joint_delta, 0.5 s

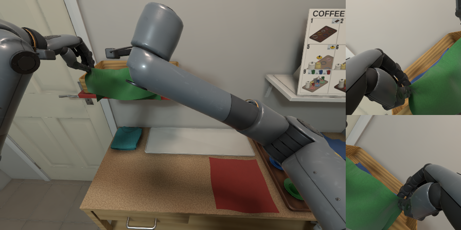R joints 79 20 -47 103 24 -92 61, 590 128 501, 44 12 -89, 86 24 45, 0, tips 17 47 120, 25 59 125, 6 57 122, -14 43 56. L joints 28 58 14 126 54 -82 25, 574 327 502, 47 -7 -88, -87 12 -48, 0, tips 19 -40 121, 24 -53 123, 6 -41 121, -14 -42 56. Torso joints 666. Base. Head 6 38. Camera 136 9 673, 78 8 -62, 10 -99 0

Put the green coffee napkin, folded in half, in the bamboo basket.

R522482507376530571453500t504521489i499483493m500492496r500500501 L591509400383492529477500t502478489i499511495m500508495r500500500 B500500500
